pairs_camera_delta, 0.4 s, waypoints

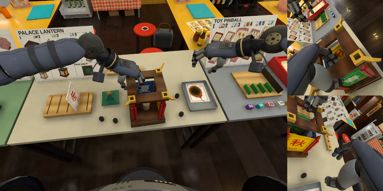R 241 -116 562, -13 39 91, -88 -47 8, 52, tips 15 14 125, 23 81 126, 6 80 125, -10 40 66, -21 39 60. L -49 -35 567, 0 56 83, -99 12 -8, 33, tips 15 -23 125, 24 -71 125, 5 -71 126, -10 -43 56, -22 -42 51. Base. Head 0 56. Camera 693, 0 -56 -83

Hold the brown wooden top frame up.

R: position x=-115 y=+22 z=-24 rotation rx=-5.9 ry=-8.1 rz=-26.1 thumb thumb_x=+0 thumb_y=+0 thumb_z=+0 index index_x=+0 index_y=+0 index_z=+0 ring ring_x=+0 ring_y=+0 ring_z=+0 little little_x=+0 little_y=+0 little_z=-1 | L: position x=+2 y=-1 z=+0 rotation rx=+0.2 ry=+0.2 rz=-0.2 grip=-15 thumb thumb_x=+2 thumb_y=-27 thumb_z=-8 index index_x=-2 index_y=+13 index_z=-4 middle middle_x=+0 middle_y=+15 middle_z=-6 ring ring_x=+0 ring_y=+0 ring_z=+0 little little_x=+0 little_y=+0 little_z=+0 | base forward=+0 left=+0 turn_left=+0.0
